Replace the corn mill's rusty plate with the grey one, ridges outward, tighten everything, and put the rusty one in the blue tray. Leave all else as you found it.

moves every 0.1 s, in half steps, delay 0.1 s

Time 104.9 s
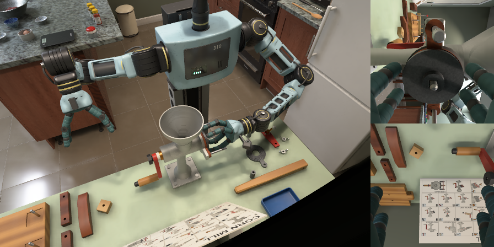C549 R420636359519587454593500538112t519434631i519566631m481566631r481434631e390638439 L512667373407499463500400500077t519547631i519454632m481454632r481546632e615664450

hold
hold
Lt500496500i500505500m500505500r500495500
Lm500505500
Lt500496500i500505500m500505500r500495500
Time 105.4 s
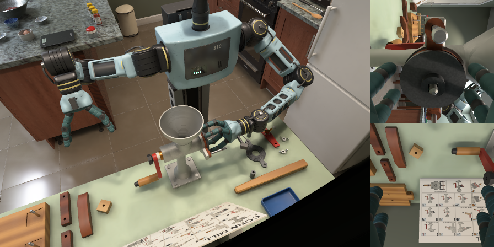C549 R421636359519587454593500538112t519434631i519566631m481566631r481434631e390638439 L510667373407500463500400500082t519549631i519451631m481451631r481549631e614664448

Lt500496500i500505500m500505500r500495500
Lt500496500i500505500m500505500r500495500
Lt500496500i500505500m500505500r500495500
L501500502t500501500i500501500m500501500r500500501
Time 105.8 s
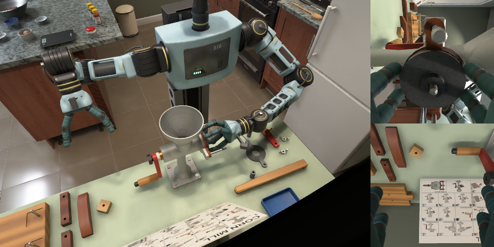C549 R420636359519587454593500538112t519434631i519566631m481566631r481434631e390638439 L510667373407500463500400500070t519544631i519457631m481458631r481543631e614664448

Lt500495500i500508500m500508500r500491500
Lt500489500i500517499m500517499r500482499
Lt500484499i500524497m500523497r500475497
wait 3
L511500505
L524500510
L546500520
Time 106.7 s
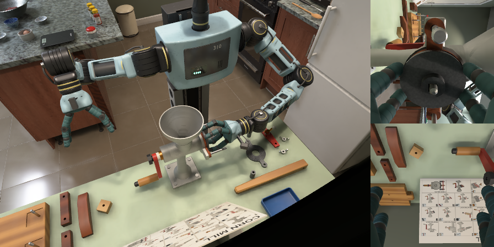C549 R420636359519587454593500538112t519434631i519566631m481566631r481434631e390638439 L511667373407500463500400500066t519542631i519460631m481460631r481542631e614664448

L565500529
L582500535
L589498539503500497500
L586500545507502481500e558436554
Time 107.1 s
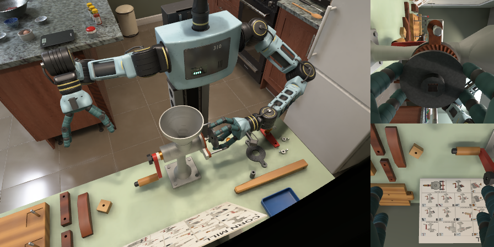C549 R421636359519587454592500538112t519434631i519566631m481566631r481434631e390638439 L521668376407500463500400500066t519542631i519459631m481460631r481541631e619664455

L578502551514502462500e568394540
L562508555525504436500e566358517
L549514558534502414500e551338494
L535524558543500397500
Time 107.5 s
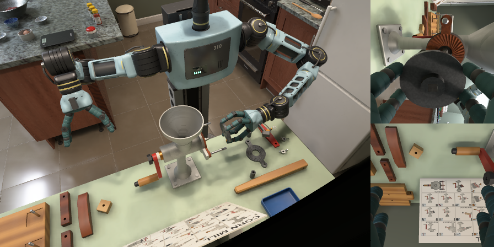C549 R421636359519587454593500538112t519434631i519566631m481566631r481434631e390638439 L532669384409522465479403492066t519542631i519459631m481460631r481541631e628651463

L525534554543498387500
L518542550545496381500
L515548545543496379500
L511552544541496380500
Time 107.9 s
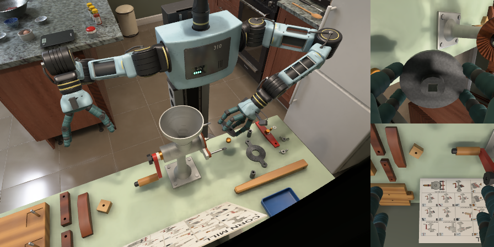C549 R421636359519587454593500538112t519434631i519566631m481566631r481434631e390638439 L535676393437575478430434473066t519542631i519459631m481460631r481541631e630627455

L510558542537498388500e371410351
L508574535530498408500e377442376
L505588528521500433500
L504596517512500460500
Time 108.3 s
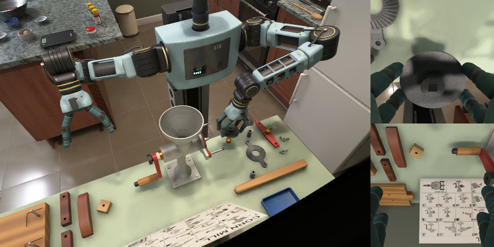C549 R420636358519587454593500538112t519434631i519566631m481566631r481434631e390638439 L537685399482598494409482464066t519542631i519459631m481460631r481541631e615613433

L503594511
L502574507
L501550504t499490499i500517498m500517498r500482498
L499526504t500496500i500506500m500506500r500494500
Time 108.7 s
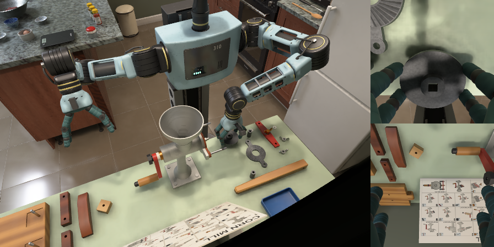C549 R421636359519587454593500538112t519434631i519566631m481566631r481434631e390638438 L538701401500600500407500464066t519542631i519459631m481460631r481541631e605616425

Lt500501500i500499500m500499500r500501500
Lt500503500i500497500m500497500r500503500
Lt500505500i500496500m500496500r500505500
Lt500507500i500493500m500492500r500507500
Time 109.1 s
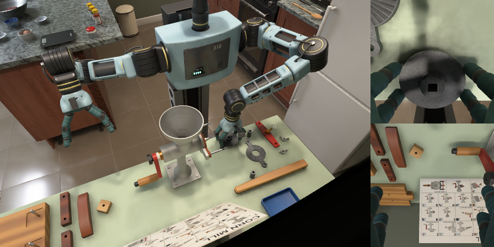C549 R420636359519587454593500538112t519434631i519566631m481566631r481434631e390638439 L538703401500600500407500464072t519544631i519456631m481457631r481544631e605618424

L501500502t500504500m500494500r500505500
Li500497500
hold
hold
L501482502
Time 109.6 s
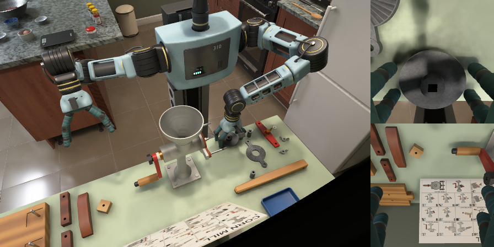C549 R420636359519587454593500538112t519434631i519566631m481566631r481434631e390638438 L538704401500600500407500464082t519549631i519451631m481451631r481549631e605618424

L501462502
L500434500499500504500
L499414498495500511500t500501500i500499500m500499500r500501500
L497406489488500530500
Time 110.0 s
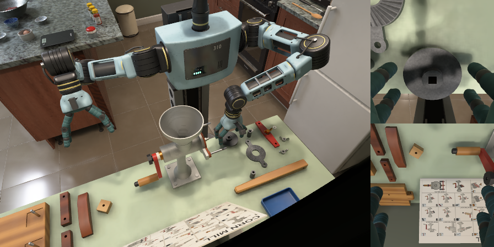C549 R420636359519587454593500538112t519434631i519566631m481566631r481434631e390638438 L538698401499600499407499463082t519549631i519451631m481451631r481549631e606616425

L495408478481500551500
L492418467472500576500e604526601
L490428458464500594500e610558621
L488434451459500605500e598582626
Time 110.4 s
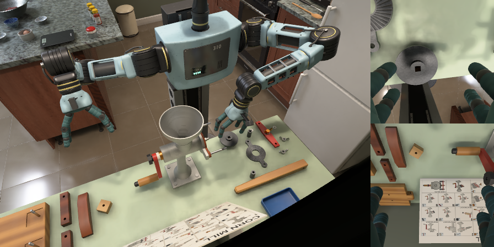C549 R420636359519587454592500538112t519434631i519566631m481566631r481434631e390638438 L536684397472596490411470465084t519550631i519450631m481450631r481550631e616614434

L486436449457500611500
L483442446455500612500
L481450444455498612500
L476462440456494608500
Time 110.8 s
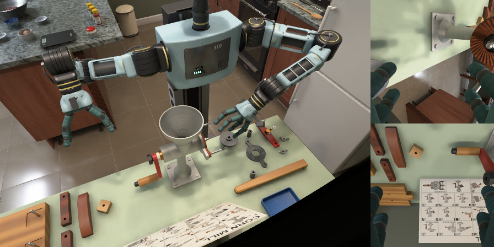C549 R421636359519587454593500538112t519434631i519566631m481566631r481434631e390638439 L531673389425561474443421478084t519550631i519450631m481450631r481550631e629628452

L472474439460492599500
L462484445467492580500
L451492450477492558500
L436496459487494536500
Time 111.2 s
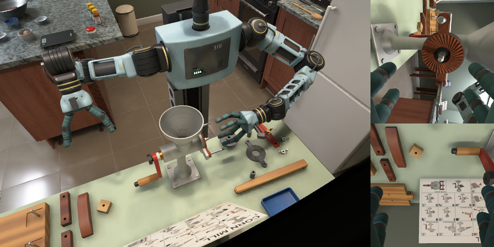C549 R421636359519587454593500538112t519434631i519566631m481566631r481434631e390638439 L525668380407512466489401496084t519550631i519450631m481450631r481550631e626654459

L426498465
L427498471
L432500476
L447500482
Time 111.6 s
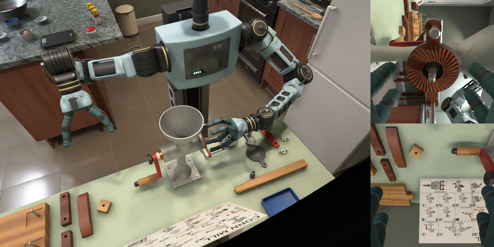C549 R420636359519587454593500538112t519434631i519566631m481566631r481434631e390638439 L515667374407500464500400500084t519550631i519450631m481450631r481550631e616666454

L462500488t500496500i500504500m500504500r500496500
L479500495
Lt500496500i500505500m500504500r500496500
L498500501t500495500i500505500m500504500r500496500
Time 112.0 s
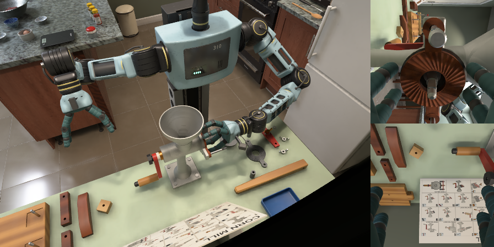C549 R420636359519587454593500538112t519434631i519566631m481566631r481434631e390638439 L509667372407500464500400500078t519547631i519453631m481453631r481547631e612667448

Li500505500m500504500r500496500
Lt499500500i500505500m500504500r500496500
Li500505500m500504500r500496500
Lt500501500i500505500m500505500r500501500
Li500499500
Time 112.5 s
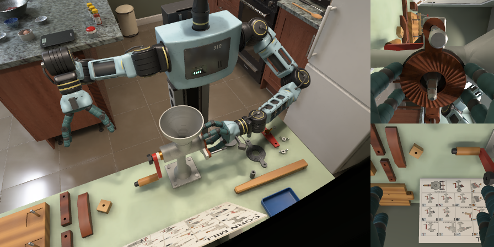C549 R421636359519587454593500538112t519434631i519566631m481566631r481434631e390638439 L508667372407500463500400499070t518545631i519459631m481458631r481544631e612667448

Li500501500m500500499r500499500
Lt500494500i500508500m500507500r500490500
Li500510500m500508500r500489500
Lt500494500i500510499m500509500
Lt500495500i500510499m500509500r500491500
Lt500494500i500511499m500510499r500489499
Lt500493500i500512499m500511499r500487499
Lt500492500i500514499m500513499r500486499
Lt500491499i500515498m500514498r500485499
Lt500490500i500517498m500516498r500484499
Li500519498m500517498r500482499
L509498506t500489499i500520497m500519497r500481498
L520498509t499488499i500521497m500520497r500479498
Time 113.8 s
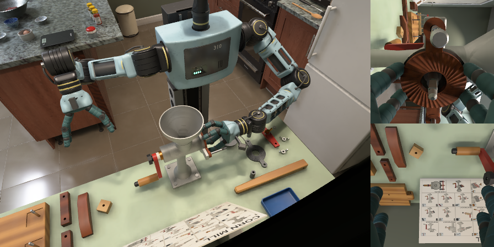C549 R421636359519587454593500538112t519434631i519566631m481566631r481434631e390638439 L509667372407500463500400500066t519542631i519461631m481461631r481542631e612667448

L543498519
L563498526
L580498535
L592498536
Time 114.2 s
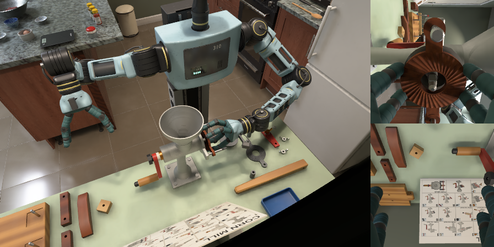C549 R420636359519587454593500538112t519434631i519566631m481566631r481434631e390638439 L513667374407500463500400499065t518542631i519461631m481461631r481542631e615666452

L599500531502500492500
L606502521507500481500
L617508501517500457500
L626510483532500440500
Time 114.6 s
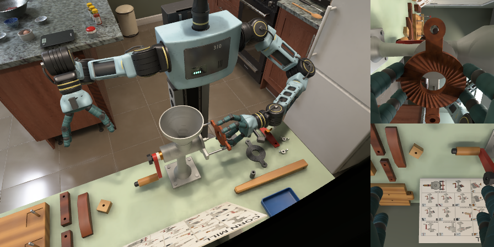C549 R420636359519587454592500538112t519434631i519566631m481566631r481434631e390638439 L528667379407504463497400498065t518542631i519461631m481461631r481542631e622663462

L623512469551494437500
L613510463568482443500
L590510463584466462500e515392458
L570508466595450477500e503410455
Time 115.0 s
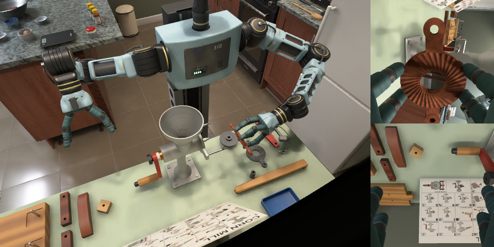C549 R421636359519587454593500538112t519434631i519566631m481566631r481434631e390638439 L544670376412534466471406481065t518542631i519461631m481461631r481542631e630645461

L555508469600436488500
L549506471599428492500
L544506472595422493500
L544506472591418492500
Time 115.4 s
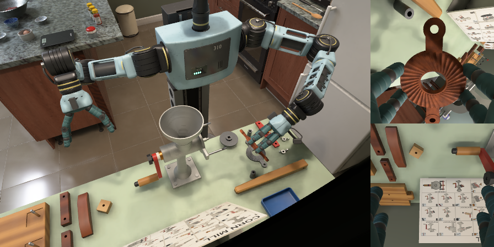C549 R421636359519587454593500538112t519434631i519566631m481566631r481434631e390638438 L556673370428563471475437426065t518542631i519461631m481461631r481542631e630632454

L544508474587414491500
L542508474583410490500
L542510474578406487500
L542508474574402486500
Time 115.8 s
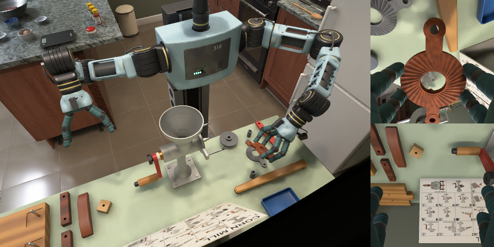C549 R421636359519587454593500538112t519434631i519566631m481566631r481434631e390638438 L563675366443578477513481403065t518542631i519461631m481461631r481542631e627624448

L542508474568398482500
L542508474563396481500
L540510473557394479500e451450450
L540510473551390478500e447454449
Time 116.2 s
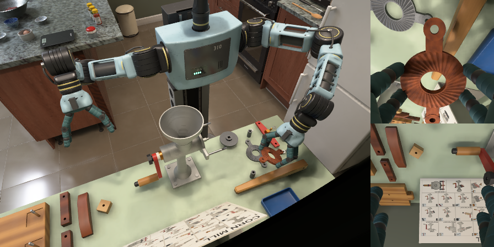C549 R421636359519587454593500538112t519434631i519566631m481566631r481434631e390638439 L570677361460590484561513422065t518542631i519461631m481461631r481542631e621617440

L540510473544388474500
L542508474540388473500
L542510474534388472500
L539510475528392472500
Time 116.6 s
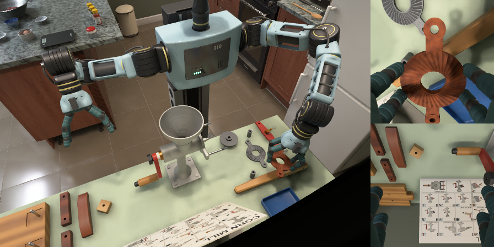C549 R420636359519587454593500538112t519434631i519566631m481566631r481434631e390638439 L576679357477597491592519467065t518542631i519461631m481461631r481542631e613611432

L532508479520406472500
L525504484512426476500
L515502491506454485500
L509500498502476492500
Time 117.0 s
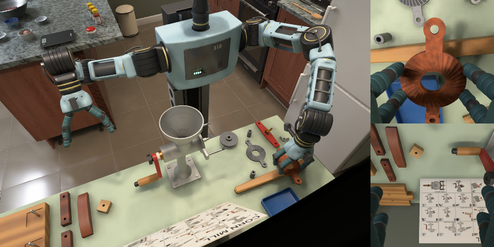C549 R421636359519587454593500538112t519434631i519566631m481566631r481434631e390638439 L582681353495600499597505524065t518542631i519461631m481461631r481542631e605609426

hold
hold
hold
hold
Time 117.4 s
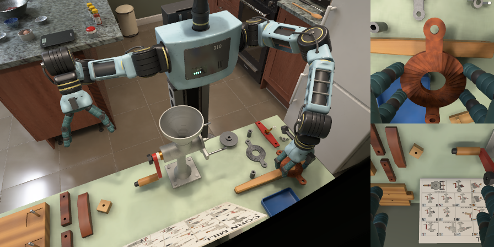C549 R421636359519587454593500538112t519434631i519566631m481566631r481434631e390638439 L584682352500600500592500538065t518542631i519461631m481461631r481542631e603609425

B501500500
B507497500
B519491499
B533485498
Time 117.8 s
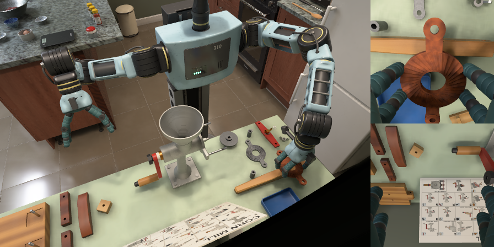C549 R421636358519587454593500538112t519434631i519566631m481566631r481434631e390638438 L584681352500600500593500538065t518542631i519461631m481461631r481542631e603609424

B543480497
B549477497
B549477498
B545480498
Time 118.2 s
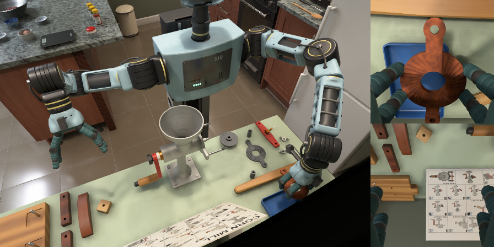C549 R419636337518587454593500537112t519434631i519566631m481566631r481434631e389638421 L582682330500600500593500537065t518542631i519461631m481461631r481542631e602609406

B535484498
B523489498
hold
hold
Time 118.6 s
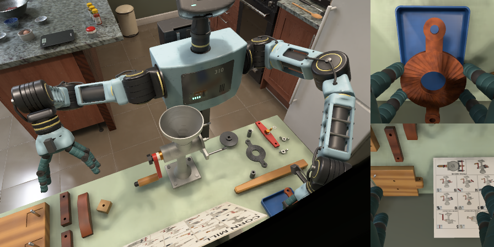C549 R417636323518587454593500537112t519434631i519566631m481566631r481434631e388638406 L580682315500600500593500537065t518542631i519461631m481461631r481542631e601608389

hold
hold
hold
hold
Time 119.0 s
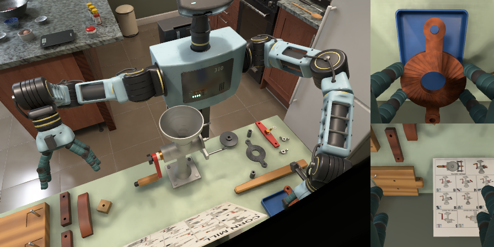C549 R417636325518587453593500537112t519434631i519566631m481566631r481434631e388638405 L580681317500600500593500537065t518542631i519461631m481461631r481542631e601609388

hold
hold
L502506507
L502518507
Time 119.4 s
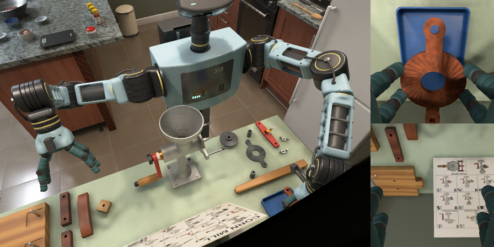C549 R417636325518587454593500537112t519434631i519566631m481566631r481434631e388638405 L580682316500600500593500537065t518542631i519461631m481461631r481542631e601609388

L503530505
L501532504
L501524504
hold
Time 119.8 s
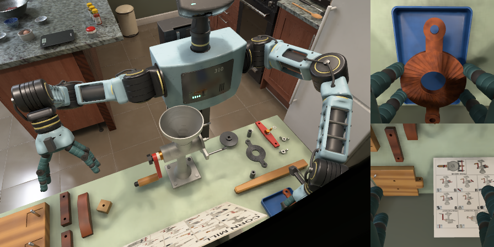C549 R417636324518587454593500537112t519434631i519566631m481566631r481434631e388638405 L580686316500600500593500537065t518542631i519461631m481461631r481542631e601610388

R501498504
hold
hold
L501508502
L502520500
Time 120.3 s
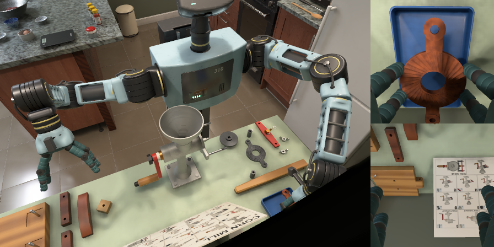C549 R417636324518587454593500537112t519434631i519566631m481566631r481434631e388638405 L580687317500600500593500537065t518542631i519461631m481461631r481542631e601611388

L502538499
L500550498500500502500
L500560498
L500560500
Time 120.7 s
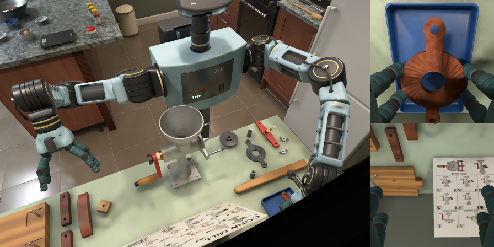C549 R417636324518587454593500537112t519434631i519566631m481566631r481434631e388638405 L581691316500600500593500537065t518542631i519461631m481461631r481542631e600614387

L500556500
L501546502
L501534502
L501522502t500491500i500516498m500516498r500485499
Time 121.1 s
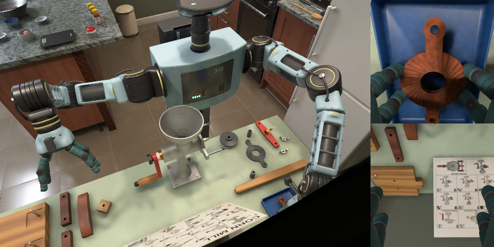C549 R417636324518587454593500537112t519434631i519566631m481566631r481434631e388638405 L580701316499600500593500537065t518542631i519461631m481461631r481542631e599619385

Lt500497500i500506500m500505500r500495500
Lt500501500i500499500m500499500r500501500
Lt500503500i500497500m500497500r500503500
Lt500505500i500495500m500495500r500505500
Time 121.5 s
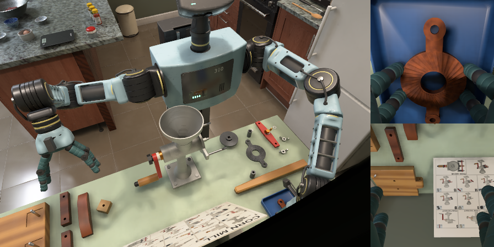C549 R417636324518587454593500537112t519434631i519566631m481566631r481434631e388638405 L581705315500600500593500537067t518543631i519460631m481460631r481543631e599621385

hold
Lt500501500i500496500m500496500r500502500
Lm500497500
hold
hold
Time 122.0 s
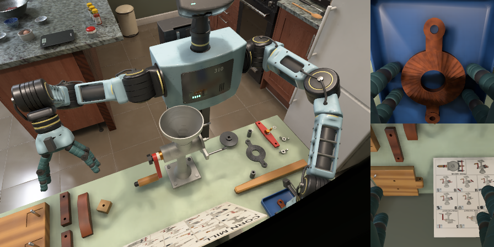C549 R417636324518587454593500537112t519434631i519566631m481566631r481434631e388638405 L580705315499600500593501537077t518547631i519454631m481454631r481547631e599621385

L501484504
L501464504
L501436504500502500500
L499416506500508500500
L495416511500526500500
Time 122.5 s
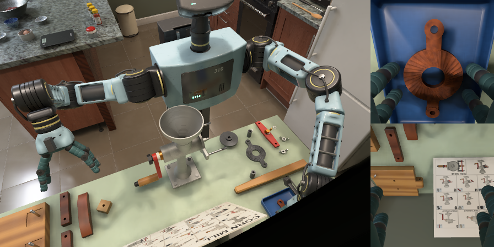C549 R417636324518587454593500537112t519434631i519566631m481566631r481434631e388638405 L580700316500600500593501537077t518547631i519454631m481454631r481547631e600619386

L491428519500546500500t500503500i500496500m500496500r500503500
L487452528500572500500
L483470535500594500500
L482484541502608500500
